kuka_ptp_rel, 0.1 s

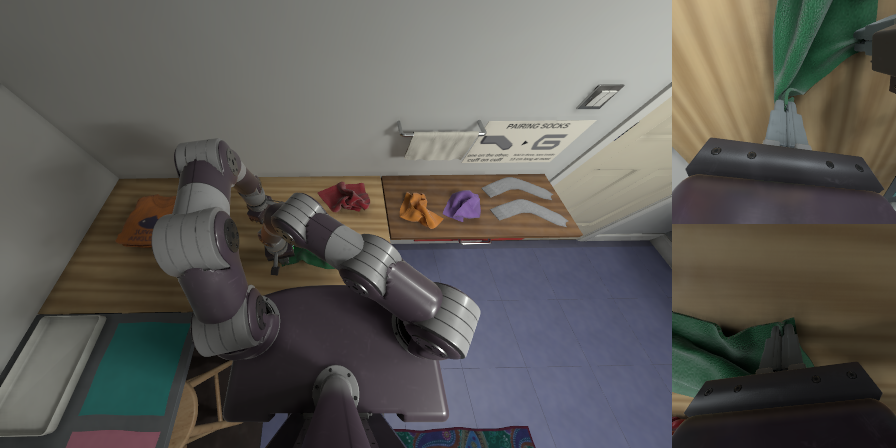R joints -56 76 -1 79 0 26 43, 324 202 816, 0 1 -100, -22 98 1, 5. L joints 12 37 41 77 1 25 59, 455 269 885, -1 -1 -100, -95 32 0, 4. Torso joints 791. Base. Head 0 60. Camera 8 2 1653, 50 0 -87, 0 -100 0

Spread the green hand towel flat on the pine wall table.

R: PTP_REL {A1 0.34, A2 -1.52, A3 0.17, A4 1.30, A5 0.03, A6 -0.05, A7 -2.88}
R: GRIP(0.0)
L: PTP_REL {A1 0.22, A2 -0.70, A3 -0.26, A4 0.33, A5 0.00, A6 0.69, A7 -2.82}
L: GRIP(0.0)
